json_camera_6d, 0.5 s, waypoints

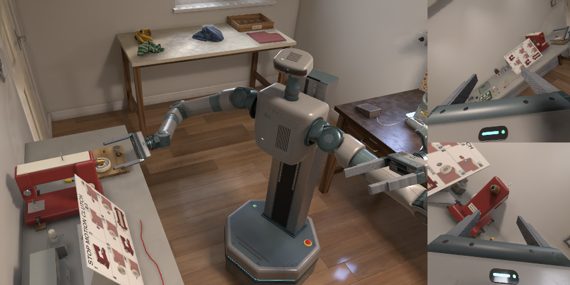R -453 57 1573, -80 28 -52, -40 -90 14, 108. L 394 102 957, -97 26 -3, -9 -21 97, 128. Base. Camera 1149, 3 -81 -59
{"right": {"position": [-0.453, 0.057, 1.573], "rotation": [0.435, -0.320, -0.841, -0.404, -0.905, 0.136], "gripper": 0.108}, "left": {"position": [0.394, 0.102, 0.957], "rotation": [-0.244, -0.942, -0.231, -0.092, -0.215, 0.972], "gripper": 0.128}, "base": [0.000, 0.000, 0.000]}

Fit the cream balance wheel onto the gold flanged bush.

{"right": {"position": [-0.475, 0.051, 1.631], "rotation": [-0.202, -0.434, -0.878, -0.469, -0.744, 0.476], "gripper": 0.108}, "left": {"position": [0.394, 0.102, 0.957], "rotation": [-0.244, -0.942, -0.230, -0.092, -0.214, 0.973], "gripper": 0.128}, "base": [0.000, 0.000, 0.000]}
